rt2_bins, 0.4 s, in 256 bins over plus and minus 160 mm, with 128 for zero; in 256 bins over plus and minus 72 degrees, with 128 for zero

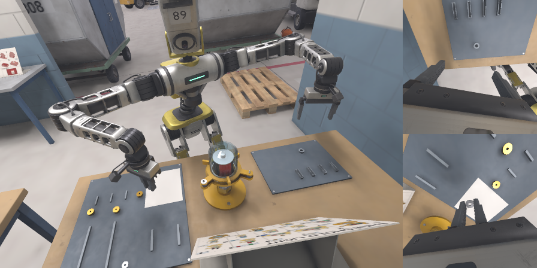R 364 -356 120, 0 -1 -100, -85 -53 0, 18. L 466 347 178, 0 0 -100, -62 -79 0, 110. Base. Camera 850 -358 676, -71 33 -63, 49 87 -10

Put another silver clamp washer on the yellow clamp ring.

0 128 195 155 128 127 144 255 128 128 128 128 128 128 0 128 128 128
